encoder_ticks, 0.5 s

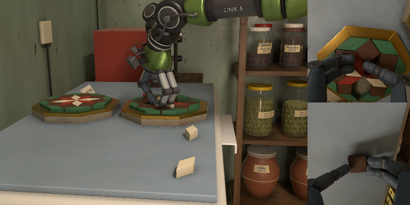R joints 23 27 45 34 -93 56, 555 -356 26, 1 0 -100, 10 -99 0, 32, tips 0 -25 129, 12 24 131, -12 24 131. L joints -21 2 83 19 -50 148, 497 35 45, 0 1 -100, 71 -70 -1, 14, tips 0 16 129, 12 -15 131, -12 -15 131. Torso joints 816. Base. Camera 373 928 273, 14 -96 -24, -99 -14 -2
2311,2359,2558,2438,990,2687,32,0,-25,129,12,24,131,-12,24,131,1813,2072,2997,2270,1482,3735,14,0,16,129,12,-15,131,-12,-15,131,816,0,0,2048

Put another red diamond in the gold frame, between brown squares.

2311,2359,2556,2438,991,2686,23,0,-21,129,12,19,131,-12,19,131,1814,2071,3000,2269,1479,3735,15,0,18,129,12,-16,131,-12,-16,131,816,0,0,2048
